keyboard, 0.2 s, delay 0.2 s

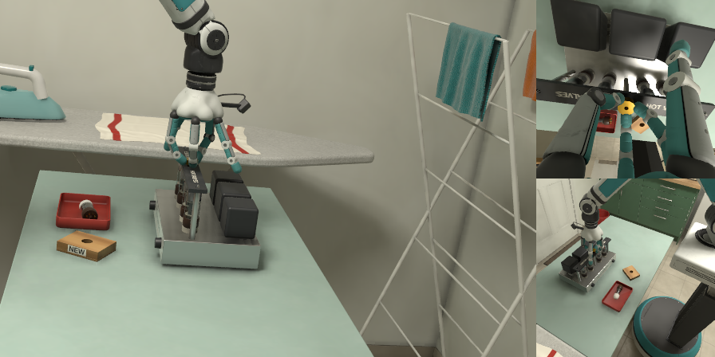R -98 427 1529, 0 100 0, -56 0 -83, 19, tips 0 -16 146, 95 -31 143, 14 12 146, -9 15 146, -89 -29 145. Camera 603, 4 28 96, 99 -14 0

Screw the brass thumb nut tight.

> e1 x15 thumb 2 -2 1 middle 0 1 -1 ring 0 -1 -1
